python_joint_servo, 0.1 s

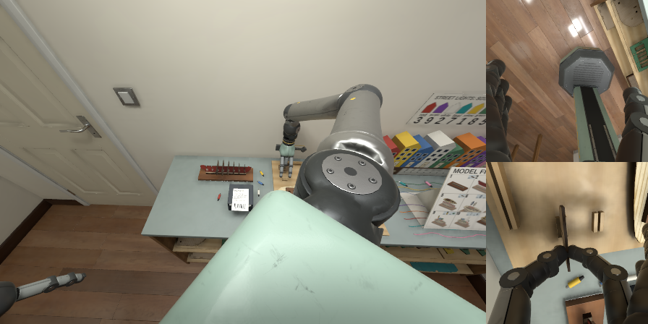R joints 85 87 -122 74 -61 16 -47, 297 -660 71, -9 13 -99, -57 80 16, 0, tips 0 -8 144, 23 86 141, 0 6 146, -23 87 140. L joints 125 45 -123 127 -70 15 -103, 432 222 303, 0 0 -100, 0 -100 0, 126, tips 0 76 145, 23 -74 147, 0 -74 147, -23 -74 147. Torso joints 842. Base. Head -51 49. Camera 103 -63 766, 41 -51 -75, -78 -63 0
right.servo_j([1.485, 1.519, -2.131, 1.287, -1.060, 0.275, -0.822])
right.gripper.move(0.000)
right.move_thumb(0.000, -0.008, 0.144)
right.move_index(0.023, 0.086, 0.141)
right.move_middle(0.000, 0.006, 0.146)
right.move_ring(-0.023, 0.087, 0.140)
left.servo_j([2.186, 0.788, -2.150, 2.209, -1.225, 0.268, -1.797])
left.gripper.move(0.126)
left.move_thumb(0.000, 0.076, 0.145)
left.move_index(0.023, -0.074, 0.147)
left.move_middle(0.000, -0.074, 0.147)
left.move_ring(-0.023, -0.074, 0.147)
torso.move(0.842)
base.move(0.000, 0.000, 0.000)
head.move(-0.889, 0.850)

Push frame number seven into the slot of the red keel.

right.servo_j([1.523, 1.545, -2.092, 1.315, -1.138, 0.243, -0.855])
right.move_thumb(0.000, 0.013, 0.132)
right.move_index(0.023, 0.080, 0.144)
right.move_middle(0.000, -0.025, 0.125)
right.move_ring(-0.023, 0.080, 0.144)
head.move(-0.887, 0.850)
